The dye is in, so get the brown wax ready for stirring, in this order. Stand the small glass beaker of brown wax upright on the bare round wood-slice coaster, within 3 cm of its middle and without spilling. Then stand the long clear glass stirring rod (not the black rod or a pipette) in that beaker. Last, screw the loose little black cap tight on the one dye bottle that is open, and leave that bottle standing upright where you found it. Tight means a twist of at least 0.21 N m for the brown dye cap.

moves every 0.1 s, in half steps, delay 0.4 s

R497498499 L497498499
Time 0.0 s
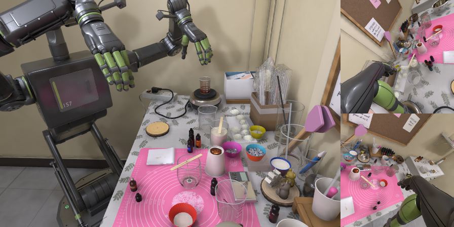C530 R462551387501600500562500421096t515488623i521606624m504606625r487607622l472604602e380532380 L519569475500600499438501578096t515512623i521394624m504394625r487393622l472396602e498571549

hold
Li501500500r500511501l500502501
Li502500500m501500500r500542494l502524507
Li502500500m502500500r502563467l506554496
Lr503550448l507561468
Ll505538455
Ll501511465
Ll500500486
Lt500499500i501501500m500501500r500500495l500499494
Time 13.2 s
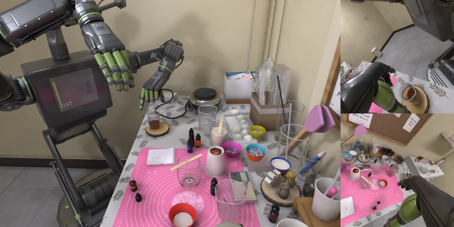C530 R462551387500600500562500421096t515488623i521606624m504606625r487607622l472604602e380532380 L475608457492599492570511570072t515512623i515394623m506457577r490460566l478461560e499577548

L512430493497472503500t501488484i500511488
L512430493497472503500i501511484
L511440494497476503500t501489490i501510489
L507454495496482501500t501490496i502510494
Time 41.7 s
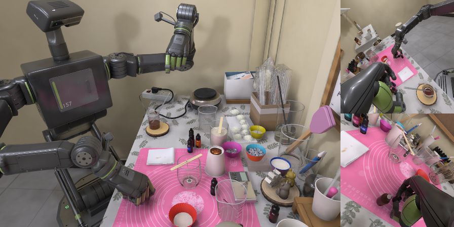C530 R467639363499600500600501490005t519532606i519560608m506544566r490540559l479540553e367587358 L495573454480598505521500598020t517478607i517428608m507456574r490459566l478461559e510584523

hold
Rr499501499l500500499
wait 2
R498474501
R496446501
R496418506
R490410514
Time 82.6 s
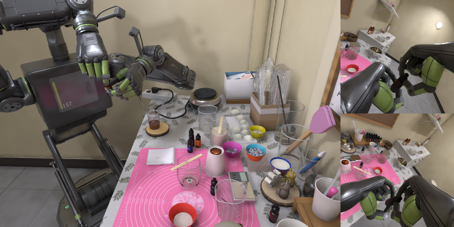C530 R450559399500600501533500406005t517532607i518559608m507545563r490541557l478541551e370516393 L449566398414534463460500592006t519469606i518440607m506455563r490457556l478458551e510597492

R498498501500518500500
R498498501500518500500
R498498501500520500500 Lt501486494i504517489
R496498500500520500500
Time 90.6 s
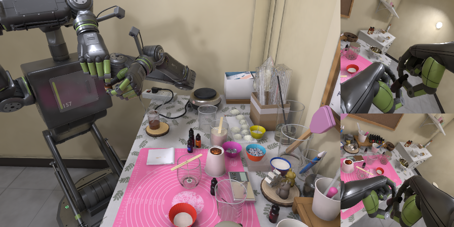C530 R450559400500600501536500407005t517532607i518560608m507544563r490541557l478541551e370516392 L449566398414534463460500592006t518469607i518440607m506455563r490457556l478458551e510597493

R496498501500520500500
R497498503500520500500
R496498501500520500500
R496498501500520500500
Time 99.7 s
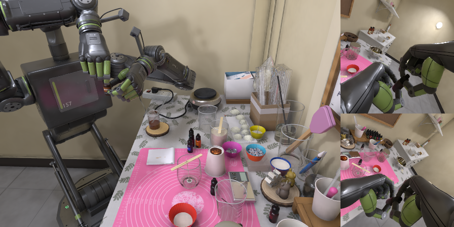C530 R450559399494600498536500407006t519532607i518559608m507545563r490543556l478542551e373517393 L450566398414534463461500592007t517470607i518438608m506457575r490460566l479461559e510597493

Li500518489m500500497r500500497l501499498
L496496501499500498500t502482490m500500497l501499498
Lm500500497r500500497l500500498
hold
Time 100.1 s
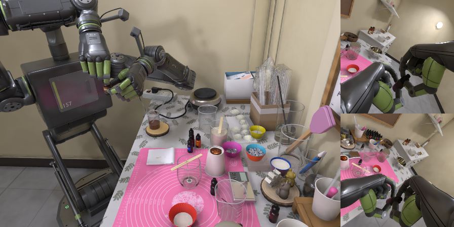C530 R450559399494600498536500407005t519532607i518559608m507545563r490543556l478542551e373517393 L450566398414534463460500592007t518469607i521439608m507457571r490460563l479461557e510597493

Lm500500497r500500497l500500498
hold
hold
R496498500500508500500 Lm500499498r499499499l500499499
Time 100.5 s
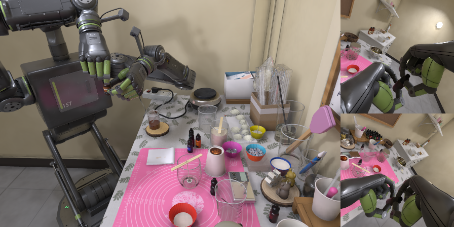C530 R450559399494600498536500407005t518532607i518559609m507545563r490543556l478542551e373517393 L450566398414534463460500592007t518470607i519439608m507457567r491460560l479460554e510597493

R496498500500516500500
R498498501499520498500e510492520
R498498501500520500500 Lm500499499r500498499l500499499
R496498501500520500500
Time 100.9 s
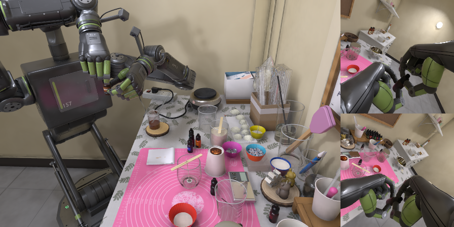C530 R450559399494600498536500407005t518532607i518559609m507545563r490543556l478542551e373517393 L450566398414534463460500592007t518470607i519439608m507456565r491460558l479460552e510597493

R496498501500520500500
R496498500500520500500
R496498500500520500500
R496498501500520500500
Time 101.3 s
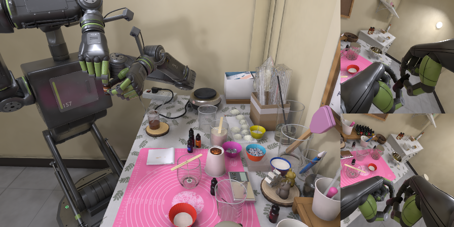C530 R450559399494600499522500402005t517532607i518560609m507545563r490543556l478542551e375516396 L450566398414534463460500592007t518469607i519439609m507455563r490458557l478459551e510597493

R496498501500520500500
R496498501500520500500 L497500499500498500500
R496498501500520500500
R496498501502516499500
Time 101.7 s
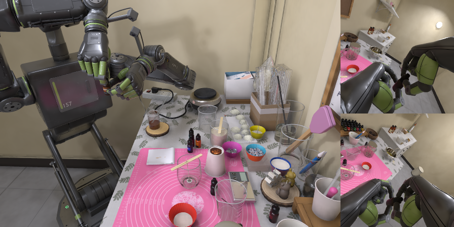C530 R450559399494600499507500400005t516532607i518560609m507545563r490543556l478542551e378515399 L450566398414534463461500592007t518469607i519439609m507455563r490458556l478458551e510597493

R497498503502510499500
R496498501500508500500 L497498499t503484492i503520487r500499499
R498498501500506500500
R499496503502506499500
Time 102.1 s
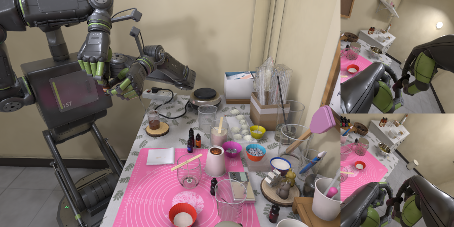C530 R450559399494600500493500400005t515532607i518560609m507545563r490543556l478542551e381515401 L450566398414534463460500592007t517468606i519438610m507455563r490458556l478458551e510597493

R497498503502506499500
R497498503e507506497
R497498503500502500500
hold
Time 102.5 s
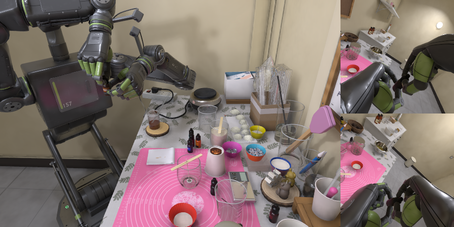C530 R450559399494600500488500401005t515532607i518560609m507545563r490543556l478542551e382516402 L450566398414534462460500592007t517469606i518438610m507455563r490457556l478458551e510597493

hold
R499496503500508500500
R499496503500514500500e515508501
R499498503502516499500 Li505520485
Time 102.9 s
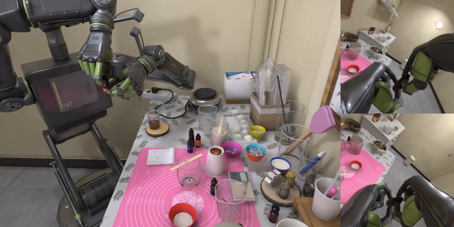C530 R450559399494600501485500401005t515532607i518560609m507545563r490543556l478542551e383516402 L450566398414534462460500592007t516469606i518438610m507455563r490457556l478458551e510597493

R498498501502518499500 L497500499
R496498501502518499500e511498517
R497498503500518500500
R497496503500518500500t505516490e510494526
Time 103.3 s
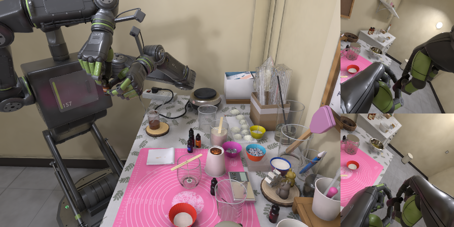C530 R450559399494600501479499402005t515532607i518560609m507545563r490543556l478542551e385517402 L450566398414534462460500592007t516469606i517438610m507455563r490457556l478458551e510597493

R498496501500518500500e508492527 Lt504485494
hold
R496496501502504499500
R496498501502502499500
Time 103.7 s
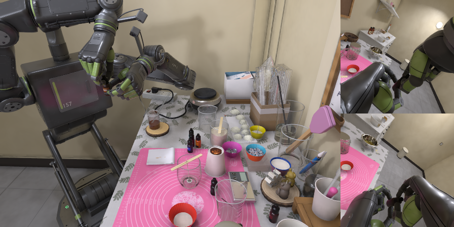C530 R450559399494600502466500406005t514533607i518560609m507545563r490543556l478542551e387517404 L450566398414534463460500592007t516468605i517438610m507455563r490457556l478458551e510597493

hold
R496498501500502500500t506517490
R499496503500508500500e505498513
R498496501500512500500e507496523
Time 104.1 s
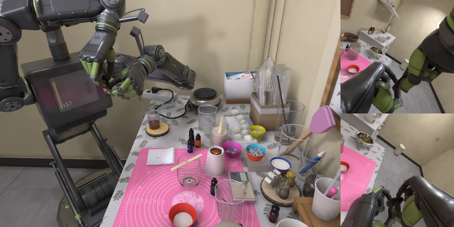C530 R450559399494600503460500408005t514532607i518560609m507545563r490543556l478542551e388516407 L450566398414534463460500592007t516468605i517438611m507455563r490457556l478458551e510597493

R499498503502514499500
R499500503502516499500e509498524 Lt502484494i503513491
R499500503502516499500 Lt502487495i501507499
R500498504501514497500e510498526
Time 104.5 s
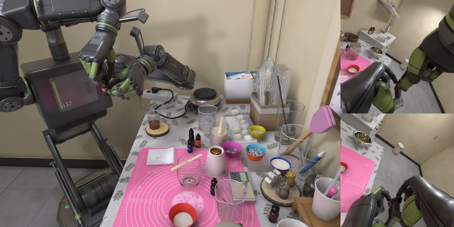C530 R450559399494600503457500410005t516532607i518560609m507545563r490543556l478542551e388516408 L450566398414534462460500592006t517469606i518440608m507455563r490457556l478458551e510597493

Lt502488494i502509496
Lt502487493i502511494
R501500502500500500500 Lt500503503i499497504m500501503r500501502l500501502
Lt500499503i499499504m500502512r500503510l501503509
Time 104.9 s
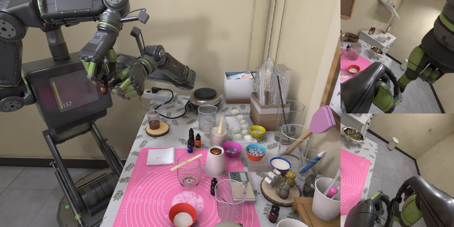C530 R449559399494600504447500415005t518532607i518560609m507545563r490543556l478542551e390515412 L451566398414534462460500592000t518460603i520450604m507455563r490457556l478458551e510597493

Lt500498502i499499503
R496498501500500500500 L498498501500500500500
Lt502499499i501503498
Lt502492495i502510494m500499498r500499499l500499498
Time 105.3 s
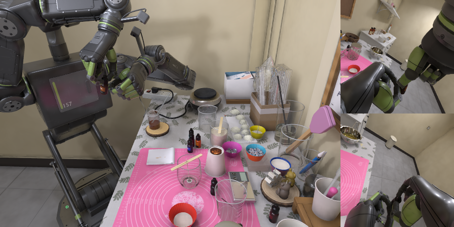C530 R450559399494600504444500417005t518532607i518560609m507545563r490543556l478542551e390515415 L451566398414534462460500591000t517461605i520449606m507456564r490458557l478459552e510597493

L494498500t503485491i503515490m500500497r500500497l501500497
Lt503483489i503515489m500500497l501500497
R497498499 Lt503486491i503513491m500500498r500500498
R492504484499500498500 L509492507t503490494i502509494l500499499
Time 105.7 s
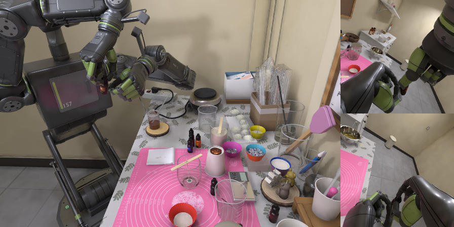C530 R449559399494600503444499417005t518532607i518560609m507545563r490543556l478542551e391515415 L451566398414534462459500591000t517460606i519449608m507457574r490460565l479461560e510597493

R483514466498500494500e479500461 L529484515t501501498i499496498m500500501r500500501l500500501
R484536453495500491500e477512434 L549478522t500513500i498485500m499500502r500500502l500500503
R495560448491500488500e488530419 L559474527t500515502i498482501l500500503
R511578455491500486500e504546419 L566472528t500512502i498486502m500500502r500500502l500500502
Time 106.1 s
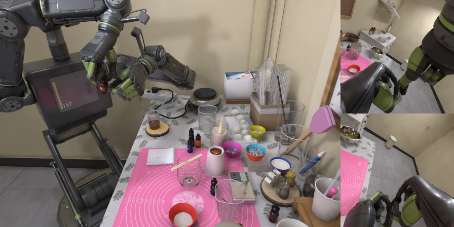C530 R449559399494600504445500417005t518532607i518560609m507545563r490543556l478542551e391515415 L451566398414534462460500592000t517459606i519450607m507456571r490460562l479461556e510597493

R523588464492500486500e512548436 L569472529t500506501m500500502r500500502
R527590469492500486500 L557476526
R525588471490500485500 L539480519i500499500
R523588470490500485500t501516491i505481487 L521486511
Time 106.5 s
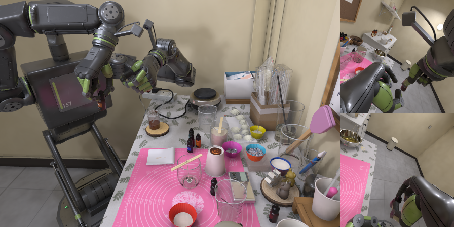C530 R448569388501600499444499417005t518532607i518560609m507545563r490543556l478542551e387518403 L463561403414534462459500591011t517472606i518435607m506456572r490460564l479461559e511596499

R523590470491500486500e522550468 L506494504
R523590470491498486500e523558465
R524588472492498486500
R517578478494500489500e521552477
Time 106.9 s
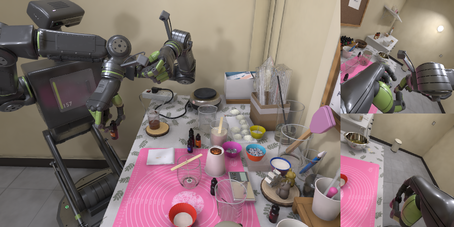C530 R455589381512599492444500417005t518532607i518560609m507545563r490543556l478542551e390527392 L474557408414534462460500591016t517475607i517431608m506456574r490460566l479461559e512594505

R510566488495500493500e519552478
R504560494e514546482
R499556496e511542485
R497552499499500498500e511546483
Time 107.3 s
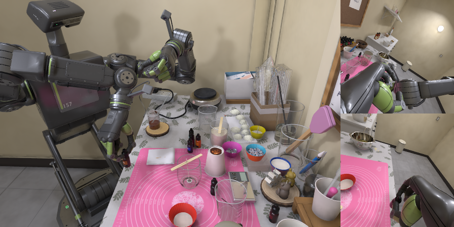C530 R461608374521597487445500417005t518532607i518559609m507545563r490543556l478542551e394538386 L475557408414534462460500591017t517475607i517431608m506456574r490460566l479461559e512594505

R498542501e507542485
R498526501
R498510501
hold
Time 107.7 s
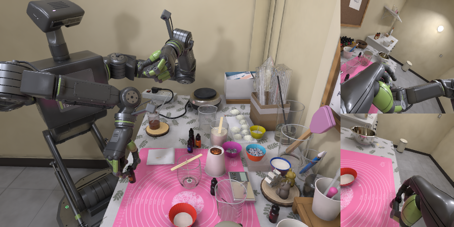C530 R463622373523596485445500417005t518532607i518559609m507545563r490543556l478542551e398548381 L475557409414534462460500591017t517475607i517431608m506456574r490460566l479461559e512594505

hold
hold
R497500499501500504500
R496502500504500509500e506514500
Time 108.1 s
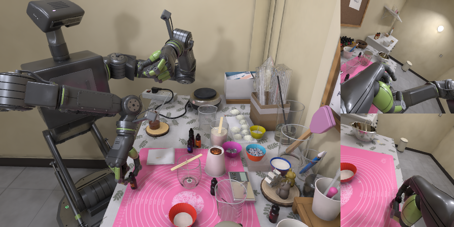C530 R463627373524596485445500417005t518532607i518559609m507545563r490543556l478542551e399554379 L475557409414534462460500592017t517475607i517431608m506456574r490460566l479461559e512594505

R496506501504500509500e507522497
R498508501e505522496
R498510501e503518497
R496510501
R496508501t500516491i505481486
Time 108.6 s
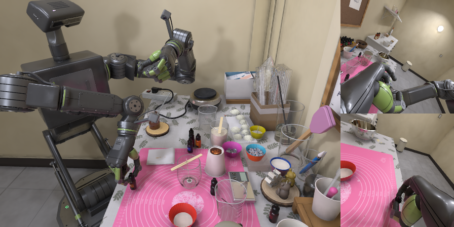C530 R462628373519597486445499417005t518532607i518559609m507545563r490543556l478542551e399555379 L475557409414534462460500591017t517475607i517431608m506456574r490460566l479461559e512594505

R497508499
R498498501
hold
hold
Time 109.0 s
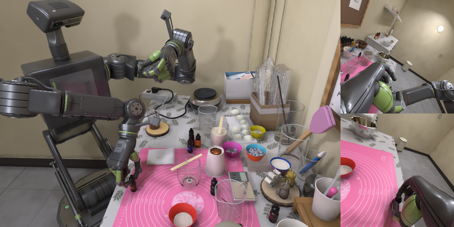C530 R462630373519597486445499417005t518532607i518559609m507545563r490543556l478542551e400559379 L475557409414534462460500592017t517475607i517431608m506456574r490460566l479461559e512594505

hold
hold
hold
Rt499512494i503486491
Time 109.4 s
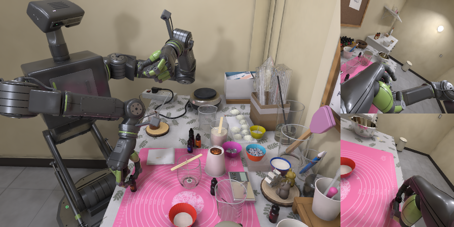C530 R462630373519597486445499417005t518532607i518560609m507545563r490543556l478542551e400559378 L475557409414534462460500591017t517475607i517431608m506456574r490460566l479461559e512594505

Rt500503499i501496498
Rt500499500i500501500
Rt501496502i499503500
Rt501494501i499507499m500500501
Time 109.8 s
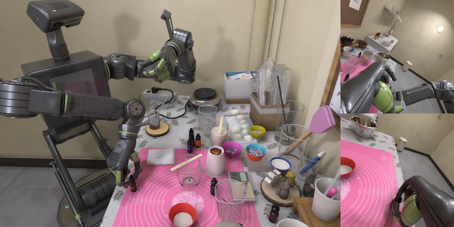C530 R462630373519597486445499417005t518532607i518560609m507545563r490543556l478542551e400559378 L475557409414534462460500592017t517475607i517431608m506456574r490460566l479461559e512594505

Rt499492498i499511498m500499505r500499502l500500503
Rt499495498i499508499m500498507r500498506l501498505
Rt499498499i500503500m500498508r500499504l501497504
R497492499t499497500i499502500m500500506r500497504l501498504
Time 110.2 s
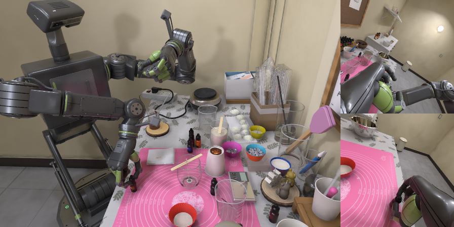C530 R462630373519597486445499417009t518530608i518562609m507545563r490543556l478542551e400559378 L475557409414534462460500592017t517475607i517431608m506456574r490460566l479461559e512594505

R497468499t499498500r500498504l500500503
R496440500i500502500
R489418500m500500501l500500502
R479406501r500501501
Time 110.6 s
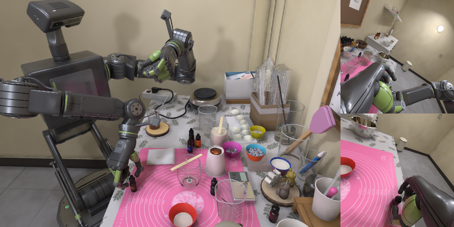C530 R462630373519597486445499417018t517524606i517571608m507543571r490541561l479540556e400559378 L475557409414534462460500591017t517475607i517431608m506456574r490460566l479461559e512594505

R465400503r500501501
R456408502r500501501
R461428500
R472450500r500500501e475462507
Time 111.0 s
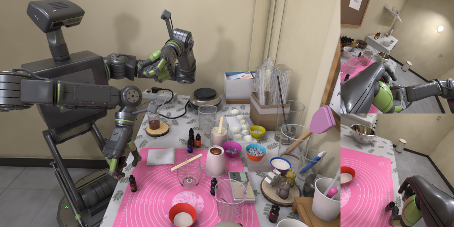C530 R461617373519597486445499417022t517522606i517572608m507544574r490539564l478540559e397553379 L475557409414534462460500592017t517475607i517431608m506456574r490460566l479461559e512594505

R487476501
R496490500
hold
hold
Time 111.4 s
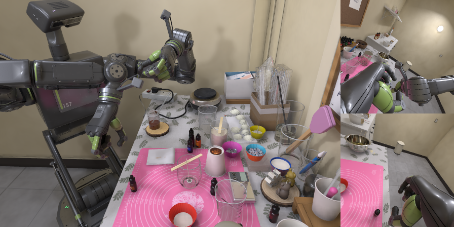C530 R453599373519597486445499417022t516522606i517573608m507544574r490540565l478539559e388542377 L474557409414534462460500592017t517475607i517431608m506456574r490460566l479461559e512594505

hold
R496498501
hold
hold
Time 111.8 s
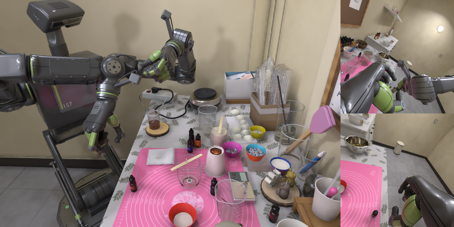C530 R453598373519597487445499417022t516522606i517573608m507544574r490540566l478539559e387539379 L475557409414534462460500591017t517475607i517431608m506456574r490460566l479461559e512594505

hold
hold
hold
hold
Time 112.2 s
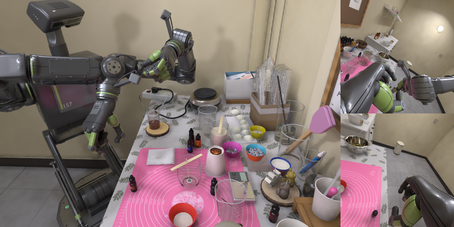C530 R453598373519597486445499417022t516522606i517573608m507544574r490540566l478539559e387539378 L475557409414534462460500592017t517475607i517431608m506456574r490460566l479461559e512594505

hold
hold
hold
hold
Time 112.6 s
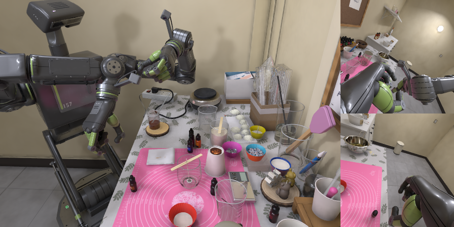C530 R453598373519597486445499417022t516522606i517573608m507544574r490540566l478539559e387539379 L475557409414534462460500592017t517475607i517431608m506456574r490460566l479461559e512594505

done
